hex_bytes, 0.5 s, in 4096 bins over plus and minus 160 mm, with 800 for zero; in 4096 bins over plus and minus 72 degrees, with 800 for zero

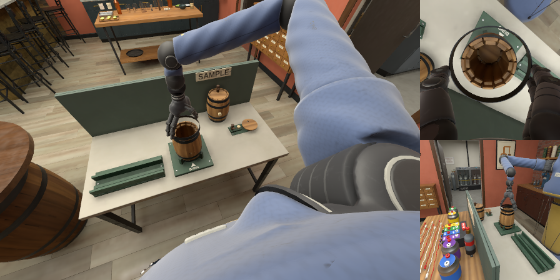R -142 605 579, 0 100 0, -66 0 -75, 152, tips 0 -93 176, 15 94 176, -15 93 176. Base. Camera 891, 0 79 62, 100 0 0

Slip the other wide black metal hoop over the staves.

7E47C59B97F380A80004E800800800800800800800800800800800800
